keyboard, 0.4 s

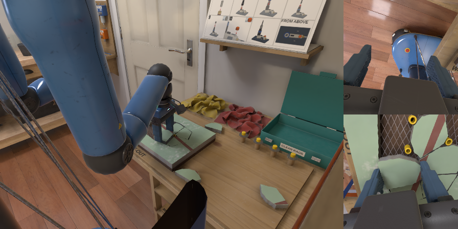R -45 452 640, 1 100 0, 55 -1 83, 63. L -321 406 850, 0 100 0, 78 0 -63, 94. Base. Camera 1318, -2 50 86, 100 4 0

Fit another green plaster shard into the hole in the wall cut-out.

R> f3 w1 x10
